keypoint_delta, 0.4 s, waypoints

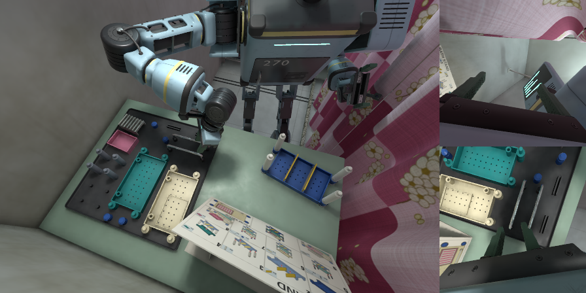R -91 627 333, -39 92 -7, -19 -1 98, 36. L 463 518 480, -25 -80 -54, 10 -58 81, 110. Base. Camera 741, -3 89 46, 100 3 0

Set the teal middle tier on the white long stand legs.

R326535472501509537552509535 L500500500500500500500500500
